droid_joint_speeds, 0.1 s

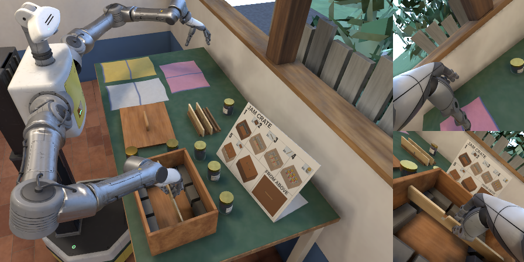R joints 30 100 -49 126 -115 34 -143, 448 -360 121, 0 1 -100, 96 29 0, 2, tips 17 39 134, 25 58 135, 6 57 135, -12 56 131. L joints 60 78 -48 99 69 -69 42, 709 460 303, 0 0 -100, -100 -9 0, 104, tips 9 10 133, 25 -112 135, 6 -113 135, -11 -113 131. Torso joints 684. Base. Camera 405 -1022 1046, 15 72 -68, 98 -19 2

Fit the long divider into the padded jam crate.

[-0.03, -0.04, -0.01, -0.01, -0.09, 0.00, 0.05, 1.00, 0.000, 0.000, 0.000, 0.000, 0.000, 0.000, 0.000, 0.000, 0.000, 0.000, 0.000, 0.000, 0.00, 0.00, 0.00, 0.00, 0.00, 0.00, 0.00, 0.00, 0.000, 0.000, 0.000, 0.000, 0.000, 0.000, 0.000, 0.000, 0.000, 0.000, 0.000, 0.000, 0.000, 0.000, 0.000, 0.00]
